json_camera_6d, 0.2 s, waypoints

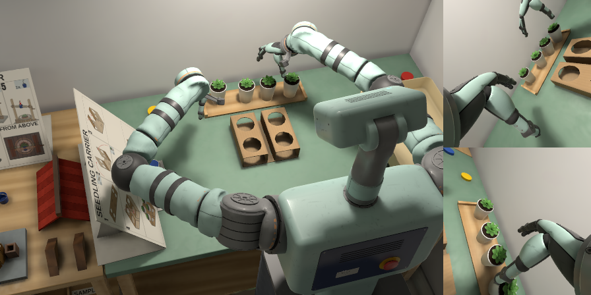R 158 -258 1670, -1 60 80, -68 -59 43, 81, tips 12 -13 102, 18 92 103, 3 93 104. L -55 -131 1549, -2 60 80, -12 79 -60, 81, tips 13 13 101, 18 -92 103, 4 -92 104. Base. Camera 1363, 1 -59 -81
{"right": {"position": [0.158, -0.258, 1.670], "rotation": [-0.732, 0.541, -0.415, -0.681, -0.590, 0.434], "gripper": 0.081, "thumb": [0.012, -0.013, 0.102], "index": [0.018, 0.092, 0.103], "middle": [0.003, 0.093, 0.104]}, "left": {"position": [-0.055, -0.131, 1.549], "rotation": [0.993, 0.106, -0.059, -0.121, 0.795, -0.595], "gripper": 0.081, "thumb": [0.013, 0.013, 0.101], "index": [0.018, -0.092, 0.103], "middle": [0.004, -0.092, 0.104]}, "base": [0.000, 0.000, 0.000]}

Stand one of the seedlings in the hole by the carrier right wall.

{"right": {"position": [0.154, -0.267, 1.679], "rotation": [-0.787, 0.494, -0.370, -0.617, -0.639, 0.458], "gripper": 0.081, "thumb": [0.013, -0.013, 0.102], "index": [0.018, 0.092, 0.103], "middle": [0.003, 0.093, 0.104]}, "left": {"position": [-0.055, -0.131, 1.550], "rotation": [0.992, 0.107, -0.060, -0.121, 0.793, -0.597], "gripper": 0.081, "thumb": [0.013, 0.013, 0.101], "index": [0.018, -0.092, 0.103], "middle": [0.004, -0.091, 0.104]}, "base": [0.000, 0.000, 0.000]}
